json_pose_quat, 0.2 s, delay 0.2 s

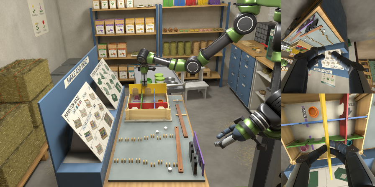R 659 -456 1077, -1 10 -99, 5 99 10, 0, tips 0 -9 144, 12 8 146, -12 8 146. L 407 465 1215, 47 -50 -73, 68 73 -7, 15, tips 0 17 145, 12 -15 146, -12 -15 146. Base. Camera 672 1141 1710, 1 -91 -40, -100 0 -4
{"right": {"position": [0.659, -0.456, 1.077], "rotation": [0.006, -0.023, -0.998, -0.050], "gripper": 0.000, "thumb": [0.000, -0.009, 0.144], "index": [0.012, 0.008, 0.146], "middle": [-0.012, 0.008, 0.146]}, "left": {"position": [0.407, 0.465, 1.215], "rotation": [0.329, 0.326, 0.871, -0.164], "gripper": 0.015, "thumb": [0.000, 0.017, 0.145], "index": [0.012, -0.015, 0.146], "middle": [-0.012, -0.015, 0.146]}, "base": [0.000, 0.000, 0.000]}

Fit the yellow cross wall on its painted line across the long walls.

{"right": {"position": [0.654, -0.456, 1.069], "rotation": [-0.026, -0.017, -0.997, -0.075], "thumb": [0.000, 0.022, 0.124], "index": [0.012, -0.019, 0.129], "middle": [-0.012, -0.019, 0.130]}, "left": {"thumb": [0.000, 0.016, 0.146], "middle": [-0.012, -0.016, 0.146]}}
